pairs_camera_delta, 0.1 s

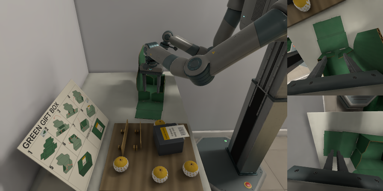R 92 -198 1395, -29 82 49, -14 46 -87, 14. L 49 -34 1124, 2 82 56, -96 -13 23, 71. Base. Camera 689, -1 -83 -56

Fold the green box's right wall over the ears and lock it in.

R: position x=-2 y=+1 z=+1 rotation rx=+0.0 ry=+0.1 rz=-0.1 | L: position x=+1 y=+20 z=+8 rotation rx=-0.2 ry=-0.3 rz=+0.2 grip=+1 | base forward=+0 left=+0 turn_left=+0.0
